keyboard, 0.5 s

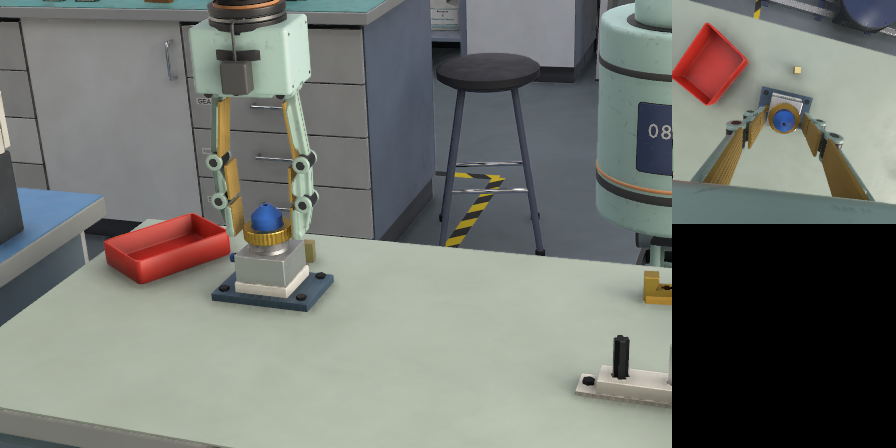R -118 505 1271, 0 100 0, 96 0 -28, 71. Camera 608, -2 38 92, 100 6 0

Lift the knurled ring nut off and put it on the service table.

> e19
